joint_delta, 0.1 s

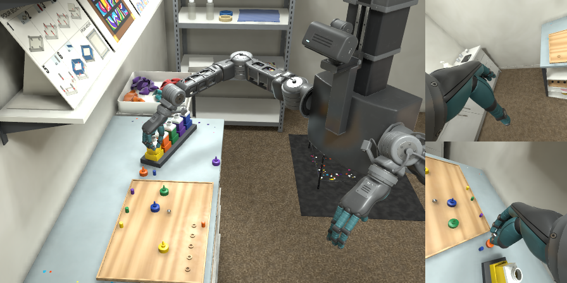R joints 70 95 -76 102 83 -48 12, 503 -548 158, 1 0 -100, 100 -3 1, 8, tips 15 33 124, 24 56 125, 6 57 125, -10 42 56. L joints 81 79 -46 123 82 -93 41, 451 339 378, 1 0 -100, -100 0 -1, 96, tips 15 12 123, 21 -106 124, 4 -106 125, -13 -107 122. Torso joints 506. Base. Camera 1149 761 1103, -49 -69 -54, -81 58 0

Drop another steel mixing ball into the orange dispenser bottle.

R496562499486581509404492t501510497i499495498m500496498r500499501 L500500500500500499500500 B500500500
